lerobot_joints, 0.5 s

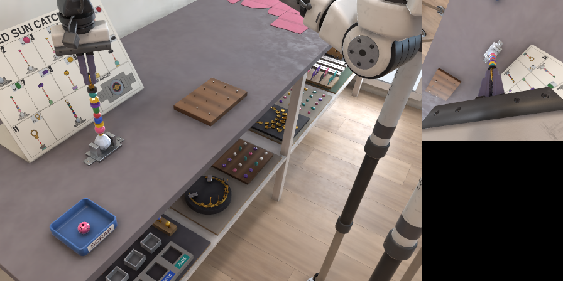R joints 42 101 -91 82 -79 91 -77, 824 -4 219, 0 0 -100, 89 46 0, 3. Torso joints 664. Camera 448 711 696, 10 -75 -65, -99 -16 3
{"j1.pos": 41.7, "j2.pos": 100.6, "j3.pos": -90.6, "j4.pos": 81.9, "j5.pos": -79.4, "j6.pos": 91.0, "j7.pos": -77.3, "grip.pos": 3, "t1.pos": 664.1}

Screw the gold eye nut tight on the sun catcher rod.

{"j1.pos": 41.7, "j2.pos": 103.4, "j3.pos": -94.1, "j4.pos": 82.0, "j5.pos": -76.1, "j6.pos": 88.0, "j7.pos": -13.7, "grip.pos": 0, "t1.pos": 664.0}
